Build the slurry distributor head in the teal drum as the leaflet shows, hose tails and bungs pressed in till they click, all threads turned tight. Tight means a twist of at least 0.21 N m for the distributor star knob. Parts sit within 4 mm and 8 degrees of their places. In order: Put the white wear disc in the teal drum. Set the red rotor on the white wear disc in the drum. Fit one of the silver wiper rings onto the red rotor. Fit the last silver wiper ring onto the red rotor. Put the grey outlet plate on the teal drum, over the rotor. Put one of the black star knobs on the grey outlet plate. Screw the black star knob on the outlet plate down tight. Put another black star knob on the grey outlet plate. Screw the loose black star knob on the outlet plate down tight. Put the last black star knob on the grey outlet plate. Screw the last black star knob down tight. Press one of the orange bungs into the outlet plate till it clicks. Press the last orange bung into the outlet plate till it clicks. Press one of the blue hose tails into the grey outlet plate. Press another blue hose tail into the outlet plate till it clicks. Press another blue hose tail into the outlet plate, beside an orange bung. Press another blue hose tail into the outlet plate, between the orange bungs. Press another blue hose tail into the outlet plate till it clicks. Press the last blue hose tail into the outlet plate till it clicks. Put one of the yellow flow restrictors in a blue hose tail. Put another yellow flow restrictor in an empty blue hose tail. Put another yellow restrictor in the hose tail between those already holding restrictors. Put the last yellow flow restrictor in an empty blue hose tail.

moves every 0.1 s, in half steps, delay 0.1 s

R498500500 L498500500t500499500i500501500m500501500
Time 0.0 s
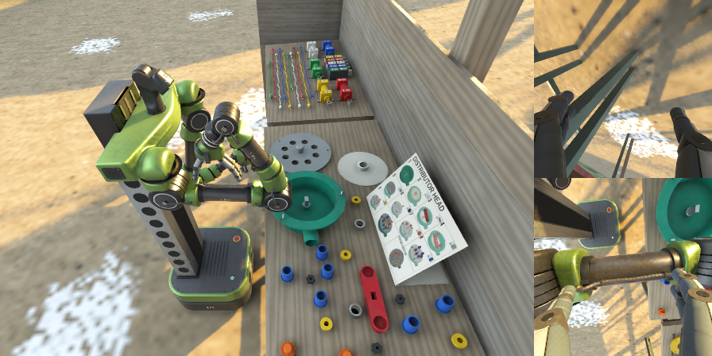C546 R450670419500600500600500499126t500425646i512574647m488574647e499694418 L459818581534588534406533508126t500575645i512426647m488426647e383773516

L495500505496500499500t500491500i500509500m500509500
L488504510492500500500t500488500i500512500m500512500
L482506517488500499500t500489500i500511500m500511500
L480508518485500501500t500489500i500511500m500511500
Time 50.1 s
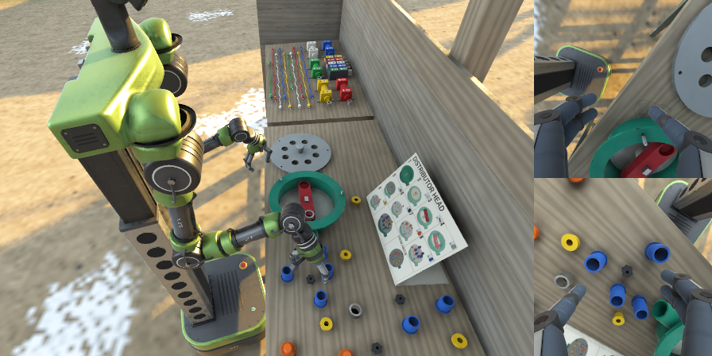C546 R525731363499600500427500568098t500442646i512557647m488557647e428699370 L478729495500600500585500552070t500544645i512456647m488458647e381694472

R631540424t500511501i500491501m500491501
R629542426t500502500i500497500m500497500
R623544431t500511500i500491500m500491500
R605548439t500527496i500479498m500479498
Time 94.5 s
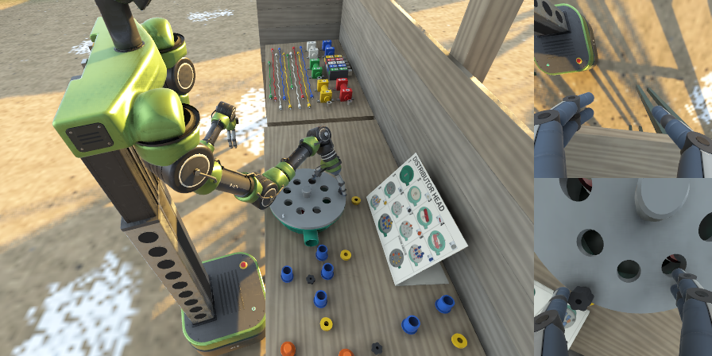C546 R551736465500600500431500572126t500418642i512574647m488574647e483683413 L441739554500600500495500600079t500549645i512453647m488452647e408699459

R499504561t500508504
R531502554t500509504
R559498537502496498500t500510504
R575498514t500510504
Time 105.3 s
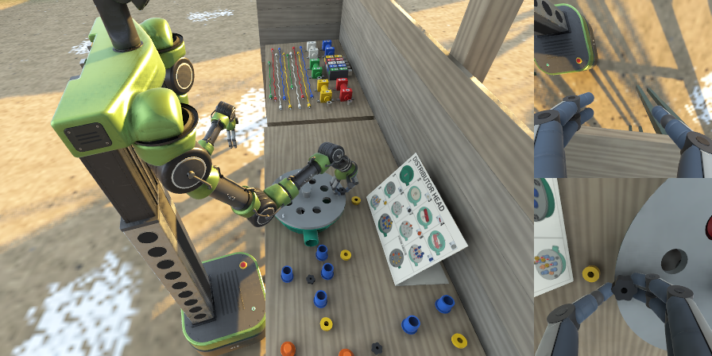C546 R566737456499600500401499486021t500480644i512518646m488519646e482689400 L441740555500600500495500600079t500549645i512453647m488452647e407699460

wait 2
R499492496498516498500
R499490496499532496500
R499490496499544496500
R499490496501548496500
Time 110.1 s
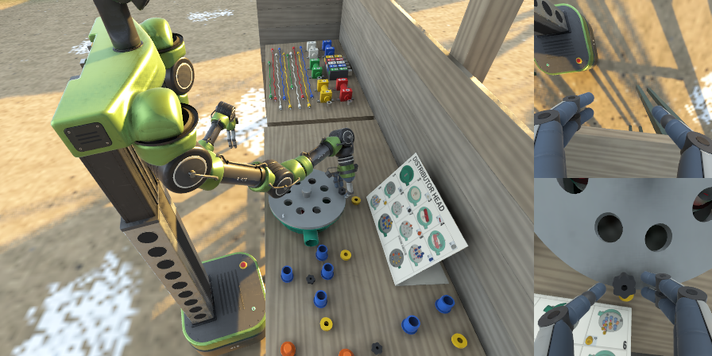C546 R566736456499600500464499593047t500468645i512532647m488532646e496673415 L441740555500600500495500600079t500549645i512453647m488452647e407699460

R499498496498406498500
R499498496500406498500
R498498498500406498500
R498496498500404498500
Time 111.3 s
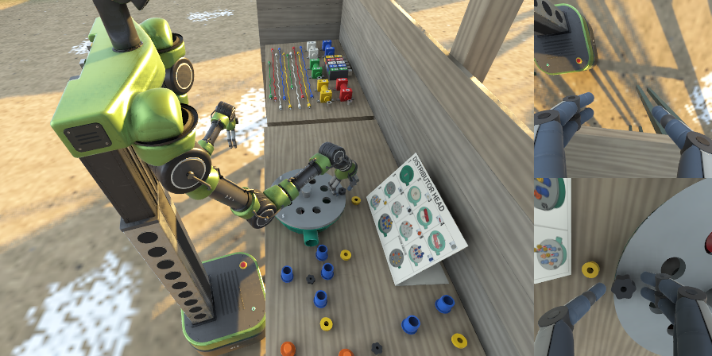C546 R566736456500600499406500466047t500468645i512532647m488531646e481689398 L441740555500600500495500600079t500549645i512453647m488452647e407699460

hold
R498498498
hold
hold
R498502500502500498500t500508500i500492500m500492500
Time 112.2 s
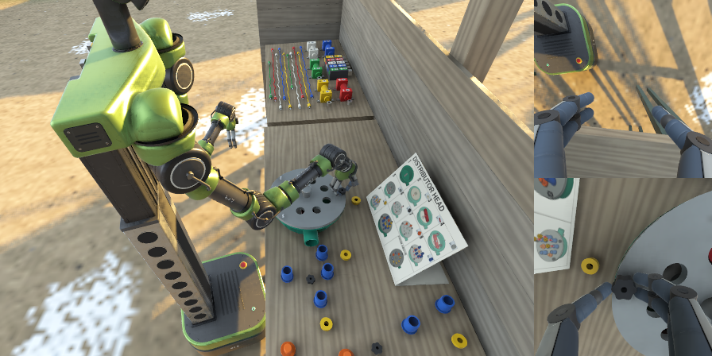C546 R567736456500600500408500461025t500478646i512520647m488521647e481690398 L441740555500600500495500600079t500549645i512453647m488452647e407699460

Rt500518492i500488495m500487495
Rt500532482i500477489m500476489
Rt500534480i500475488m500474488
R496498499500508500500t500535478i500473487m500471486
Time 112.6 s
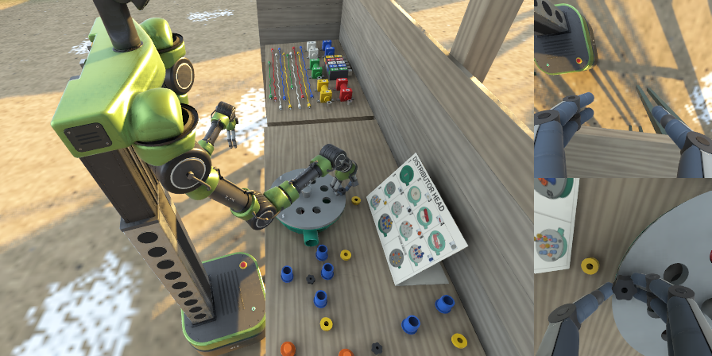C546 R567737456500600500408500461021t500481644i512519645m488520646e481690398 L442740555500600500495500600079t500549645i512453647m488452647e407699460

R496498499500524500500t500534479
R496498499500538500500
R496498499500546500500t500534480
R496498499500548500500
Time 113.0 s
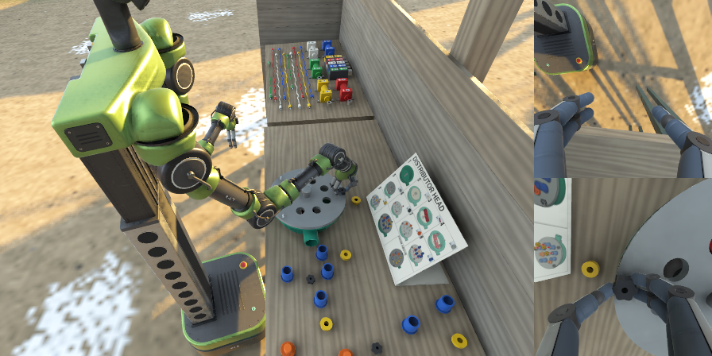C546 R567737456499600500403499476021t500481644i512519645m488520646e482689399 L441740555500600500495500600079t500549645i512453647m488452647e407699460

R496498499500550498500
R496498499500550498500
R496496499500552498500
R496496499500552500500
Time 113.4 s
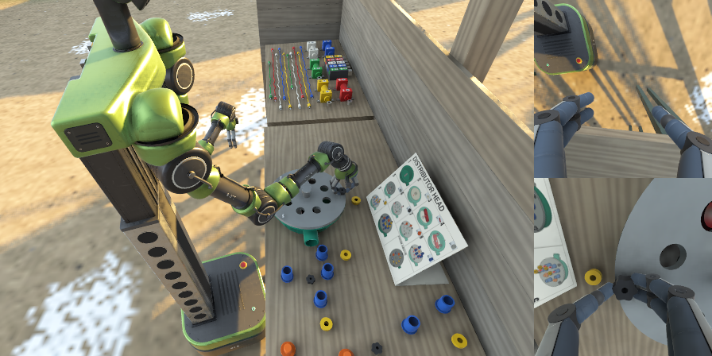C546 R567737456500600500400500500021t500481644i512519645m488520646e482688401 L441740555500600500495500600079t500549645i512453647m488452647e407699460

R498498500500552500500
R496498499500550500500
R496498499500550498500
R496498499500550498500
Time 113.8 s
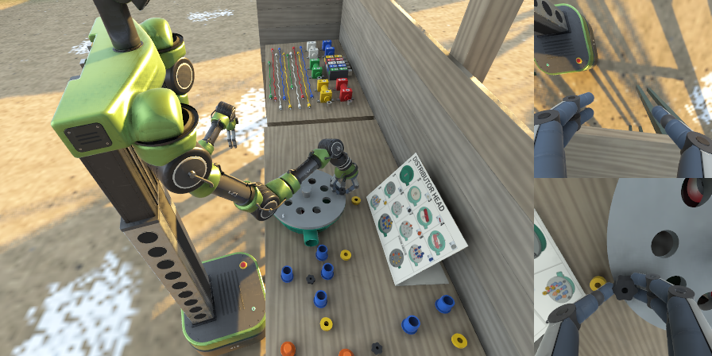C546 R567737456499600500405499531021t500481644i512519645m488520646e485686405 L441740555500600500495500600079t500549645i512453647m488452647e407699460

R496496499500552500500
R498496500500546500500
R498498498500498500500
hold
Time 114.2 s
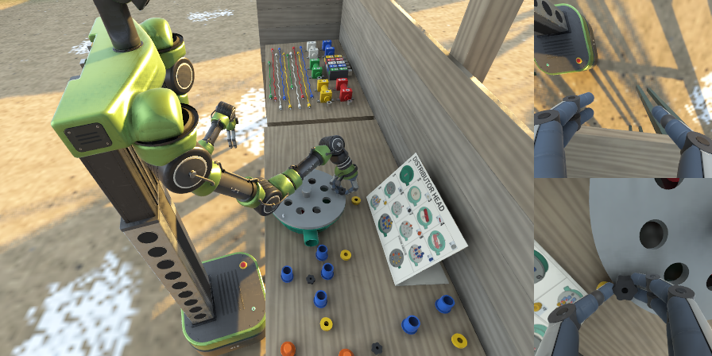C546 R567737455499600500414499550021t500481644i512519645m488520646e486684407 L441740555500600500495500600079t500549645i512453647m488452647e407699460

hold
hold
hold
R498498500500516498500
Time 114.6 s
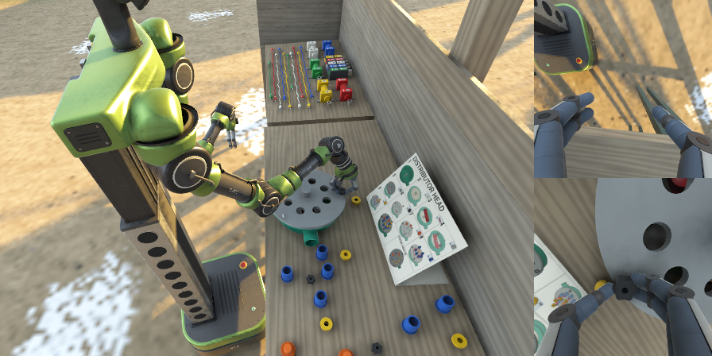C546 R567737455499600500410499543021t500481644i512519645m488520646e486684406 L441740555500600500495500600079t500549645i512453647m488452647e407699460

R496496499500532498500
R496496499500544498500t500531483i500475489m500472487
R496496499498550498500t500532482
R498496500500552500500t500534481i500474488m500470486
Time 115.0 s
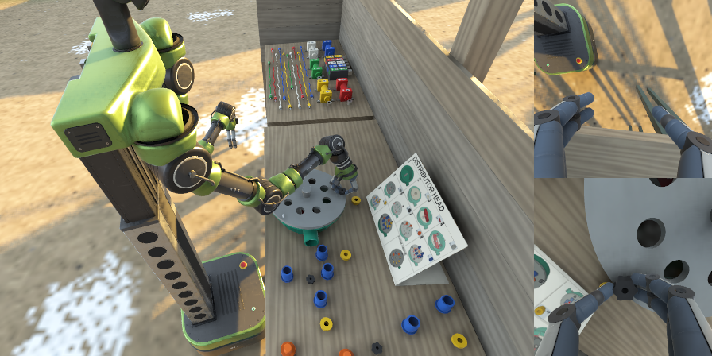C546 R566737455500600501417500556021t500481644i512518645m488521646e487683408 L441740555500600500495500600079t500549645i512453647m488452647e407699460

R498496500500550498500m500469485
R502496502500538498500t500533481i500477489
hold
hold
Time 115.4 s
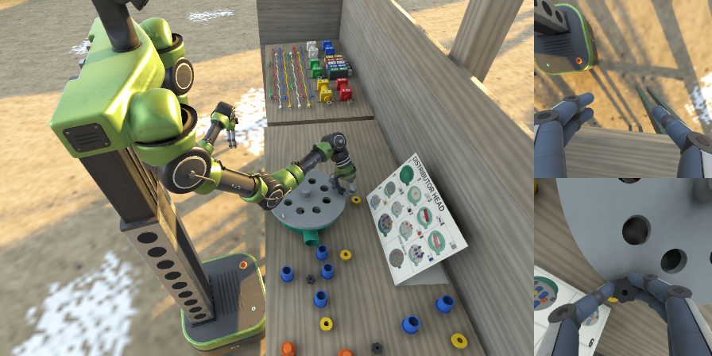C546 R566737455500600500434500575020t500481644i512515645m488522646e490680411 L441739555500600500495500600079t500549645i512453647m488452647e407699460

hold
R503496503
hold
Rt500518492i500489496m500482494
R503498503t500500501i500499500m500499500
Rt500499500i500501500m500501500
R503496503t500498500i500503500m500502500
Rt500497499i500504500m500503500
Rt500492500i500512501m500508500
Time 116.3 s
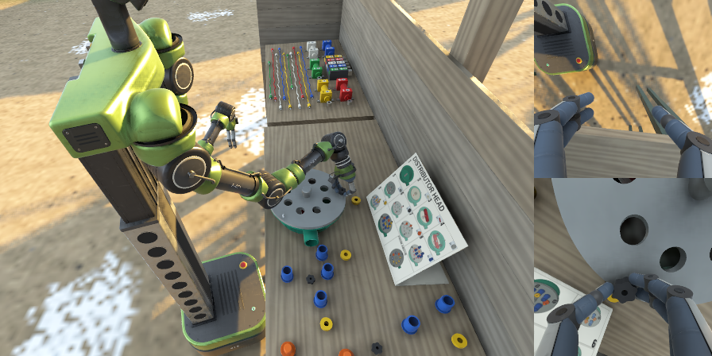C546 R566737455500600500435500576026t500478644i512518645m488524646e490679411 L441739555500600500495500600079t500549645i512453647m488452647e407699460

R501484496t500480501i500522501m500516501
R494464489t500478501i500527500m500518500
R480450461500500500500t500484501i500518500
R462448422500498500500i500508500
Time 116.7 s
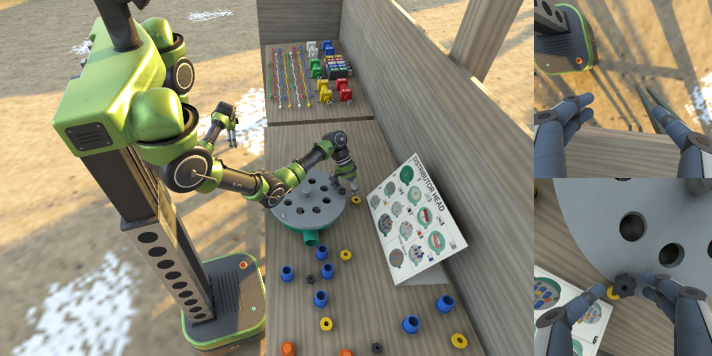C546 R566735455501600500435500576057t500462645i512536646m488537647e490680411 L442740555500600499495500600079t500549645i512453647m488452647e407699460

R446460390500496502500m500503500
R439474376
R446490390500496502500
R459506417
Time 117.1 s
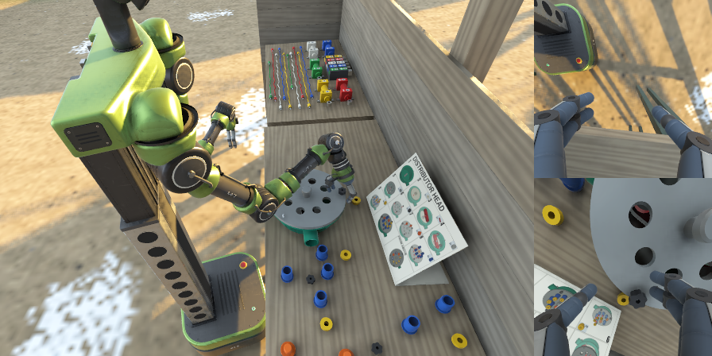C546 R558727439500600500434500575072t500455645i512544646m488544646e479691398 L441740555500600500495500600079t500549645i512453647m488452647e407699460

R474512449
hold
hold
R497502495
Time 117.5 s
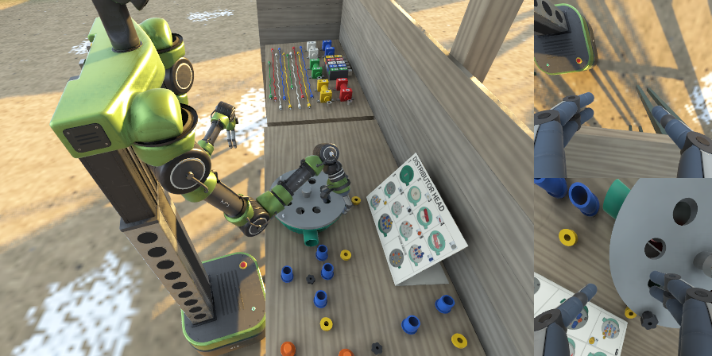C546 R554729431500600500433500575072t500455645i512544646m488544646e475693394 L441740555500600500495500600079t500549645i512453647m488452647e407699460

hold
R498500498
hold
hold
hold
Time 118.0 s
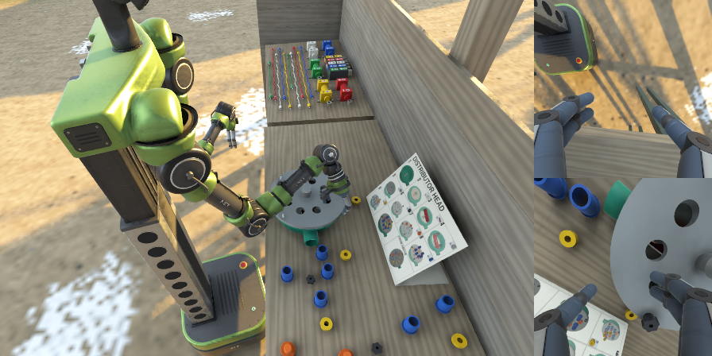C546 R554729430500600500433500575072t500455645i512544646m488544646e475693393 L441740555500600500495500600079t500549645i512453647m488452647e407699460

R500500500
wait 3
R498494500 L498494498
R498484500e500486500 L498484498e500486500
R498468498e500468500 L498468500e500468500
R498450498e500452500 L498450500e500452502
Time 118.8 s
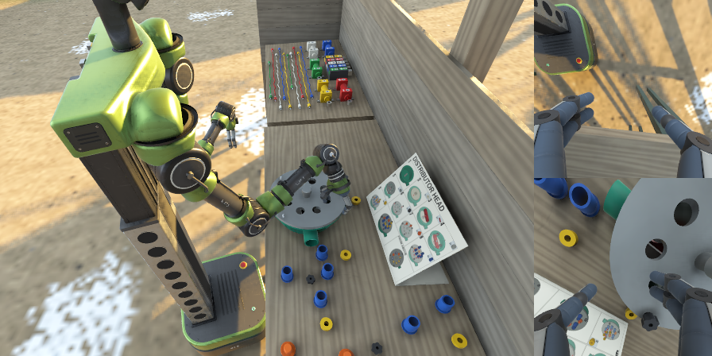C546 R554728431500600500433500575072t500455645i512544646m488544646e475691394 L441738555500600500495500600079t500549645i512453647m488452647e407697460

R498436498e502444500 L498436500e502446502
R498434498e502442500 L498434498e502444502
R498434498e502442500 L498434498e502444502
R498440498e500444500 L498440498e500444502
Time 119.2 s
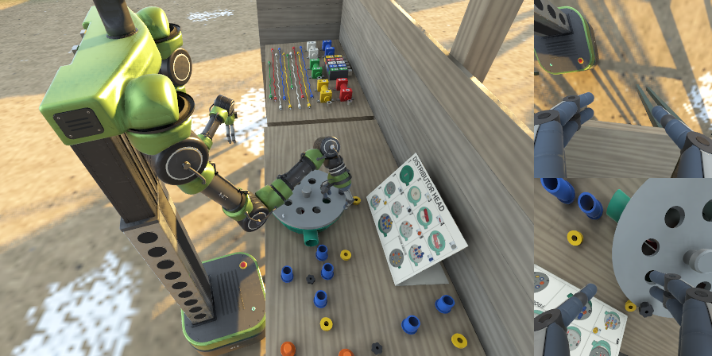C546 R554720431500600500433500575072t500455645i512544646m488544646e476685394 L441730555500600500495500600079t500549645i512453647m488452647e408691460

R498442498e500444500 L498442500e500444502
R498444500e500444500 L498444500e500444502
R498442500e500444500 L498442498e500444502
R498444500e500444500 L498444498e500444500
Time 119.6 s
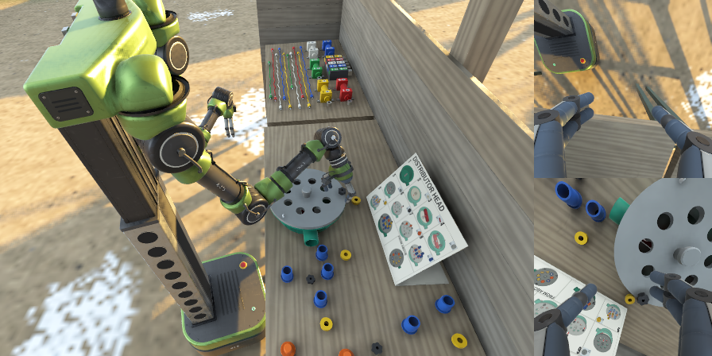C546 R555710430500600500433500575072t500455645i512544646m488544646e476676394 L441720555500600500495500600079t500549645i512453647m488452647e408681460

R498452498e498446500 L498452498e498444500
R498468498e498456498 L498468498e498454498
hold
hold
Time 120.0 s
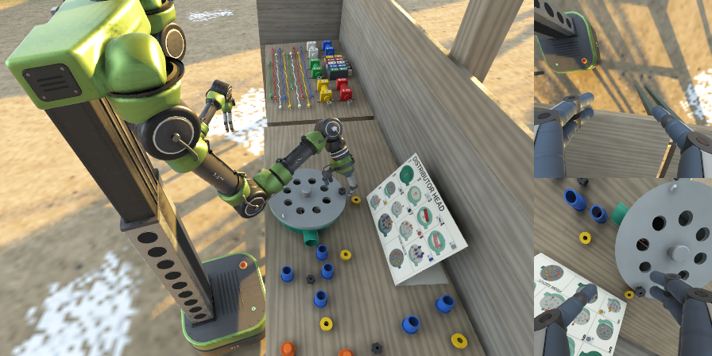C546 R554702431500600500433500575072t500455645i512544646m488544646e475666394 L441712555500600500495500600079t500549645i512453647m488452647e407672460

hold
hold
R492508482
R481524463500498498500
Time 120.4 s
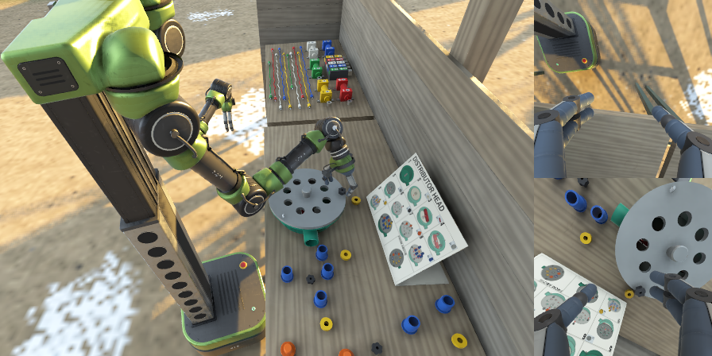C546 R554702430500600500433500575072t500455645i512544646m488544646e475666393 L441712555500600500495500600079t500549645i512453647m488452647e407671460

R467546434
R456562409500496500500
R448576391500496500500
R444584379500494500500
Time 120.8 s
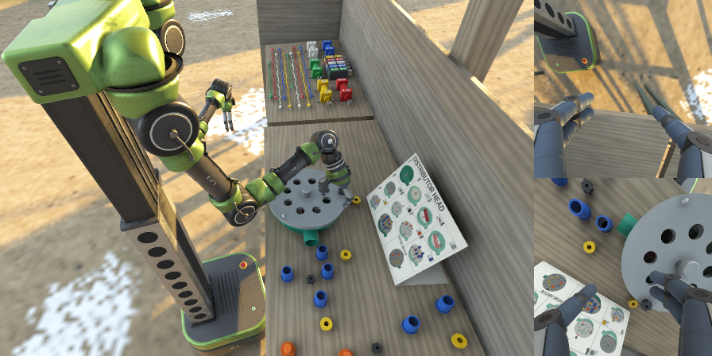C546 R549711418500600500432500573072t500455645i512544646m488544646e465670384 L441712555500600500495500600079t500549645i512453647m488452647e407671460

R441588375
R440588372500494500500
R438588372
R438588372500494500500
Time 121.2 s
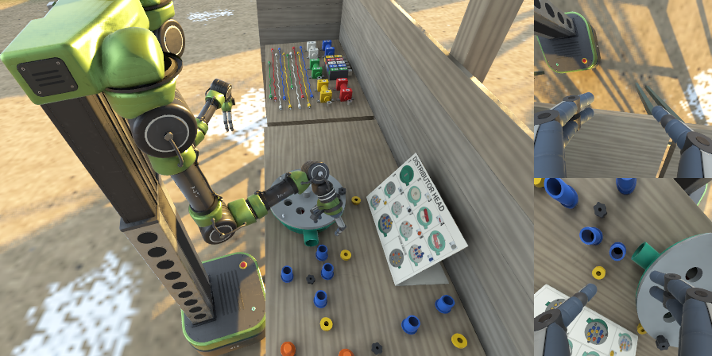C546 R540725397500600500430499571072t500455645i512544646m488544646e449673373 L441712555500600500495500600079t500549645i512453647m488452647e407671460

R439588374
R440588379498496498500
R447586394498496498500
R457584415
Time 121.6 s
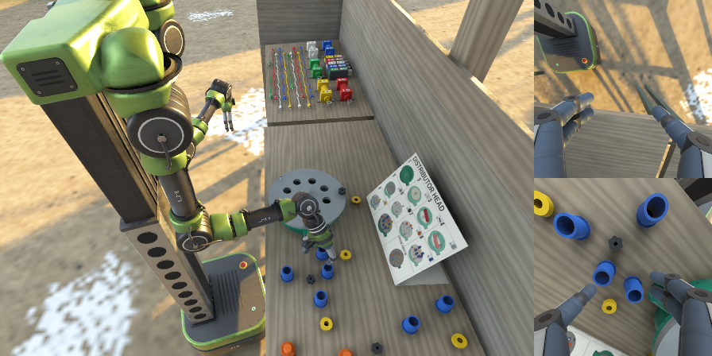C546 R532738380500600501428499570072t500455645i512544646m488544646e438673369 L441712555500600500495500600079t500549645i512453647m488452647e407671460

R473572445
R484560470498498500500
R494538489
hold
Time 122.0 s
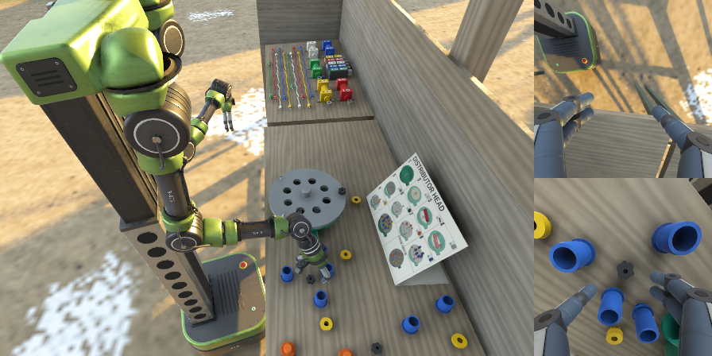C546 R527750371500600500427500569072t500455645i512544646m488544646e432672369 L441712555500600500495500600079t500549645i512453647m488452647e407671460

hold
hold
hold
R494514499t500504500i500496500m500496500
R488530497t500512500i500488500m500488500
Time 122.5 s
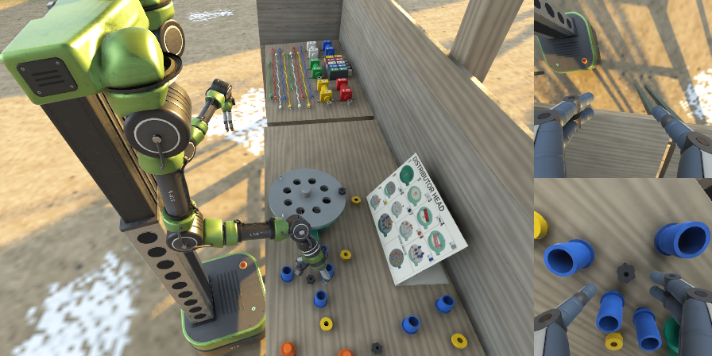C546 R527751371500600500427500569072t500455645i512544646m488544646e432672369 L441712555500600500495500600079t500549645i512453647m488452647e407671460

R489544496t500512500i500488500m500488500
R491548496t500512500i500488500m500488500
R494542499t500512500i500488500m500488500
R496530499t500512500i500488500m500488500
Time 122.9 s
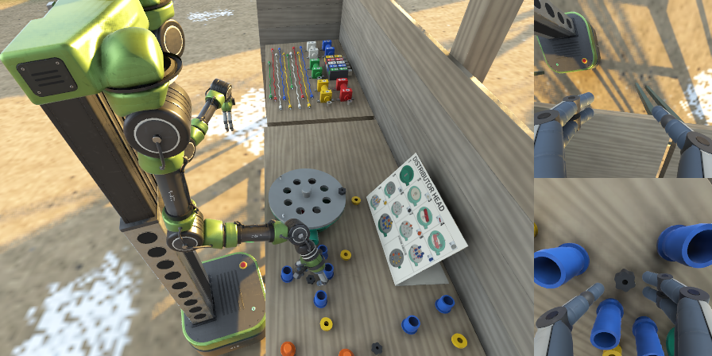C546 R526758370500600500427500569046t500468646i512532647m488532647e433672369 L441712555500600500495500600079t500549645i512453647m488452647e407671460

R498518500t500512500i500488500m500488500
Rt500502500i500499500m500499500
Rt500511497i500492498m500492498
Rt500524489i500481493m500481493
